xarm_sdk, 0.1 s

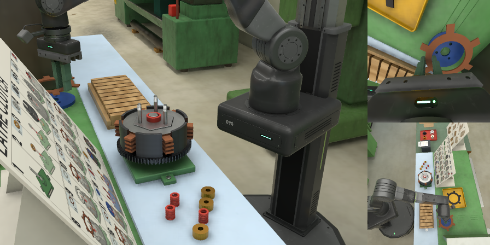R 548 -329 62, 0 0 -100, 21 -98 0, 17. Base. Camera 1024 594 429, -64 -64 -43, -71 70 0
arm.set_servo_cartesian([547.5, -329.4, 61.5, -179.9, -0.2, 11.9])
arm.set_gripper_position(129)
base.move(0.0, 0.0, 0.0)

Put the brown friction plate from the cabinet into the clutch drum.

arm.set_servo_cartesian([544.8, -291.6, 85.2, -179.8, 0.4, 17.2])
arm.set_gripper_position(1)
base.move(0.1, 0.0, 0.0)
